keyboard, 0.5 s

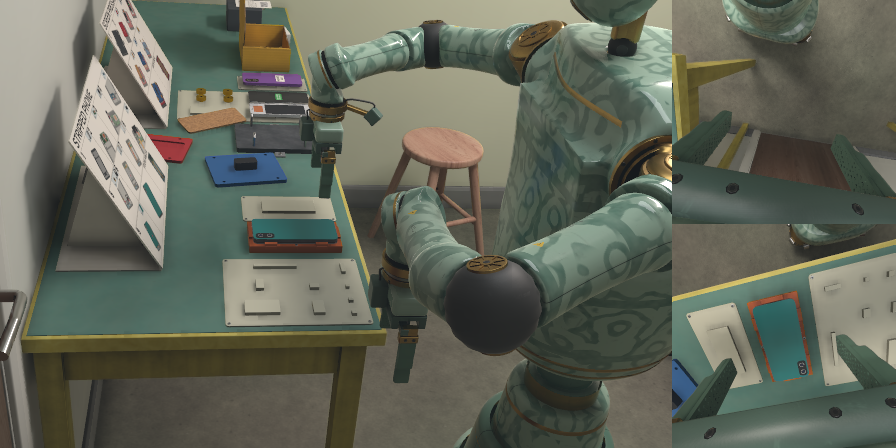R 36 713 1377, -1 100 0, 14 0 -99, 110. L 150 740 926, 0 100 -1, 10 -1 -99, 110. Base. Camera 859, 5 51 86, 100 -9 0

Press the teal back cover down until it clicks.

esc
